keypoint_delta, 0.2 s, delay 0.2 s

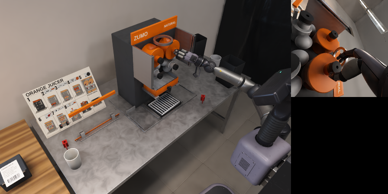R 186 648 1088, -67 -1 75, -60 -59 -54, 43, tips 12 11 104, 20 67 105, 5 67 105, -9 34 55. Base. Camera 1775, 0 68 74, 100 0 0

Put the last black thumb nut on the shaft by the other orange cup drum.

R501501501503443502498563498t500500500i500500500m499501500r500500500 B500500500
